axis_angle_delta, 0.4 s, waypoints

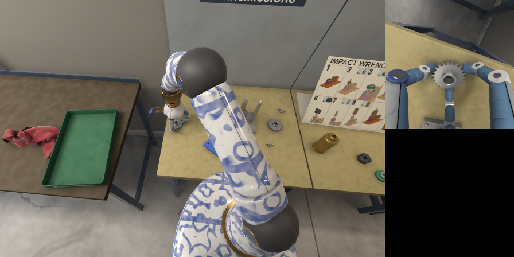R 466 292 708, 0 0 -100, 99 -15 0, 55, tips 0 -36 146, 30 18 146, -31 18 146. Base. Camera 7 159 1453, 50 6 -86, 12 -99 0

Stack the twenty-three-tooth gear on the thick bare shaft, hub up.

position: 0.0 -0.2 3.8; gripper: 4.1; thumb: 0.0 1.8 -0.6; index: -2.2 -1.4 -1.0; middle: 2.2 -1.3 -0.9
base: 0.0 0.0 0.0
